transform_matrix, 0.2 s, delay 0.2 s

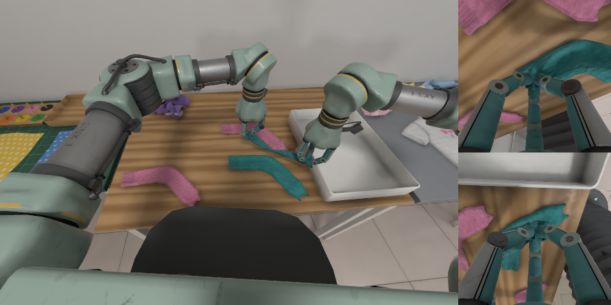R 430 -228 899, -1 0 -100, -94 35 1, 3, tips 0 -8 147, 8 6 148, -9 6 147. L 525 -43 899, 0 0 -100, 4 -100 0, 3, tips 0 7 147, 8 -6 147, -9 -6 147. Base. Head 3 52. Camera 102 2 1329, 62 3 -79, 5 -100 0
right matrix: -0.346 -0.938 -0.006 0.430 -0.938 0.346 0.001 -0.228 0.001 0.006 -1.000 0.899; gripper: 0.003; thumb: 0.000 -0.008 0.147; index: 0.008 0.006 0.148; middle: -0.009 0.006 0.147
left matrix: 0.999 0.041 -0.001 0.525 0.041 -0.999 0.002 -0.043 -0.001 -0.002 -1.000 0.899; gripper: 0.003; thumb: 0.000 0.007 0.147; index: 0.008 -0.006 0.147; middle: -0.009 -0.006 0.147
base: 0.000 0.000 0.000
head: 0.049 0.900

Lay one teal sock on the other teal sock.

right matrix: -0.345 -0.939 -0.005 0.423 -0.939 0.345 0.002 -0.223 0.000 0.005 -1.000 0.872; gripper: 0.010; thumb: 0.000 0.009 0.137; index: -0.014 -0.008 0.132; middle: 0.012 -0.007 0.133
left matrix: 0.999 0.041 -0.002 0.518 0.041 -0.999 0.002 -0.040 -0.001 -0.002 -1.000 0.871; gripper: 0.011; thumb: 0.000 -0.010 0.136; index: -0.013 0.007 0.131; middle: 0.012 0.008 0.131
